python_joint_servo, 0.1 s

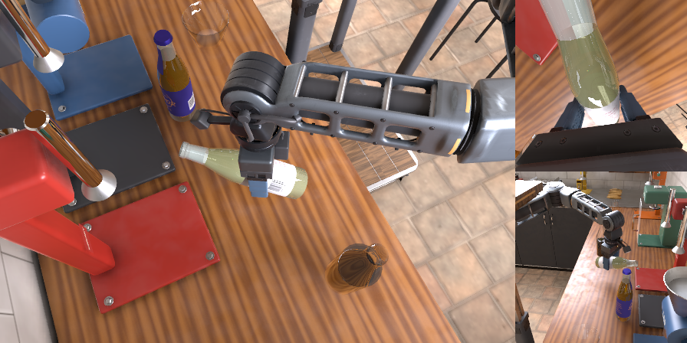R joints 33 103 96 98 81 88 -10, 441 -538 89, 11 3 -99, -86 51 -8, 60. Torso joints 285. Camera 668 -670 706, -35 19 -92, 42 91 3
arm.servo_j([0.578, 1.804, 1.680, 1.718, 1.421, 1.530, -0.174])
arm.gripper.move(0.060)
torso.move(0.285)

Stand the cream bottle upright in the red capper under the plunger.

arm.servo_j([0.539, 1.793, 1.633, 1.730, 1.482, 1.420, -0.227])
arm.gripper.move(0.050)
